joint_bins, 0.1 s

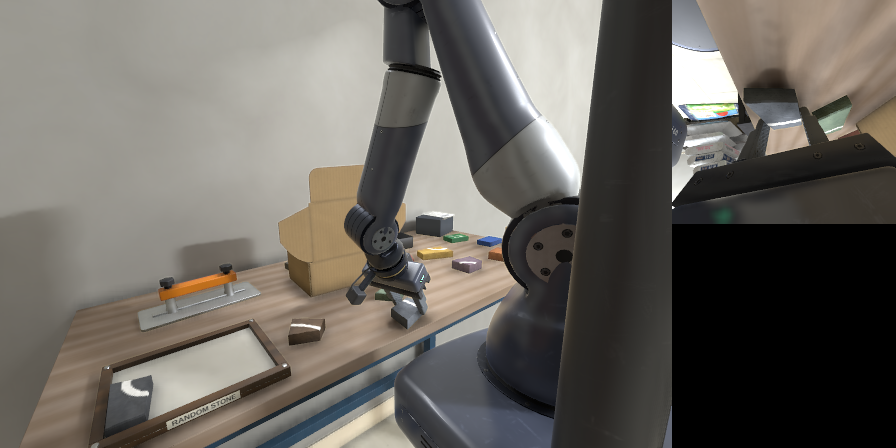R joints -31 32 129 -60 40 -29, 323 14 25, 23 -52 -82, 91 41 0, 46. Torso joints 519. Base. Camera -143 374 322, 89 -40 -21, -41 -91 -5

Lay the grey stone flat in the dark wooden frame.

127 120 127 136 132 118 84 128 128 128 128
